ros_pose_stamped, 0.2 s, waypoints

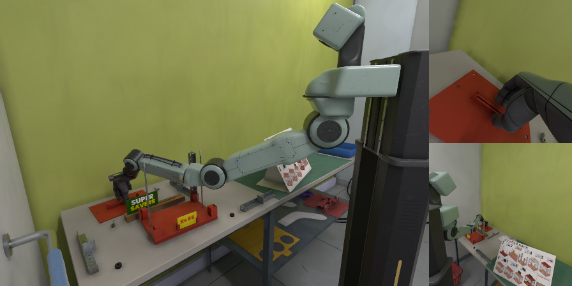R 914 -100 33, 7 -5 -100, 81 -57 8, 27, tips 20 33 149, 30 79 150, 8 79 150, -13 49 80. Base. Camera 287 761 528, 19 -95 -24, -98 -19 -2
pose: {position: {x: 0.9141, y: -0.0997, z: 0.0326}, orientation: {x: 0.887, y: 0.460, z: 0.018, w: 0.038}}
gripper: {position: 0.0270}
thumb: {thumb_x: 0.0198, thumb_y: 0.0329, thumb_z: 0.1487}
index: {index_x: 0.0303, index_y: 0.0791, index_z: 0.1501}
middle: {middle_x: 0.0084, middle_y: 0.0790, middle_z: 0.1499}
ring: {ring_x: -0.0133, ring_y: 0.0486, ring_z: 0.0797}
base: {forward: 0.0000, left: 0.0000, turn_left: 0.000}

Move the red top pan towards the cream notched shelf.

pose: {position: {x: 0.9141, y: -0.0995, z: 0.0244}, orientation: {x: 0.887, y: 0.460, z: 0.019, w: 0.039}}
gripper: {position: 0.0185}
thumb: {thumb_x: 0.0198, thumb_y: 0.0369, thumb_z: 0.1487}
index: {index_x: 0.0303, index_y: 0.0730, index_z: 0.1501}
middle: {middle_x: 0.0084, middle_y: 0.0740, middle_z: 0.1499}
ring: {ring_x: -0.0133, ring_y: 0.0486, ring_z: 0.0799}
base: {forward: -0.0001, left: 0.0000, turn_left: 0.000}
